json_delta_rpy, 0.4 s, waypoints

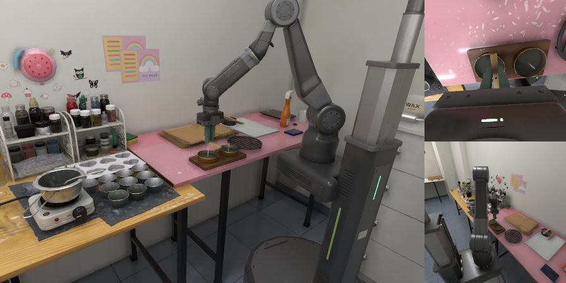R 304 393 879, 0 -1 -100, 19 -98 1, 13. Base. Camera -686 882 1292, 83 -42 -36, -44 -90 5

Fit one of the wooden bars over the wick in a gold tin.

{"arm": {"position": {"x": -1.8, "y": 6.5, "z": -0.6}, "grip": 0.08}}
